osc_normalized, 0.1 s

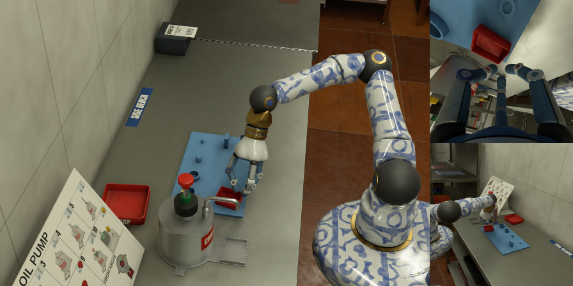R 434 -35 71, 11 46 -88, -97 23 0, 17, tips 0 -17 146, 15 8 147, -14 8 146. Base. Camera 374 1039 1159, 10 -75 -65, -99 -15 2

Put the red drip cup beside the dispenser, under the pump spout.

[0.000, 0.000, -0.017, 0.000, 0.000, 0.000, 0.75, 0.000, 0.000, 0.000, 0.000, 0.000, 0.000, 0.000, 0.000, 0.000, 0.000, 0.000, 0.000]
